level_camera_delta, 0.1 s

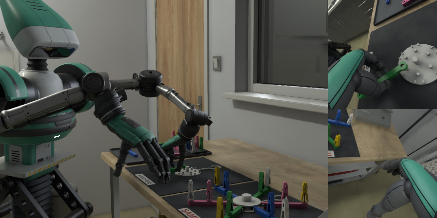R -56 254 840, 0 100 0, 93 0 -36, 96, tips 15 -12 123, 21 106 124, 4 106 125, -13 107 122, -28 104 102. L 35 395 1384, -1 100 -3, 77 -1 -63, 10, tips 16 -35 124, 24 -61 125, 6 -59 125, -10 -43 56, -22 -42 51. Base. Camera 441, 0 13 99, 100 2 0

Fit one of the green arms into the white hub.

R500500500 L500509500500500500490t500493498i500502499m500504498r500500500l500500500 B500500500
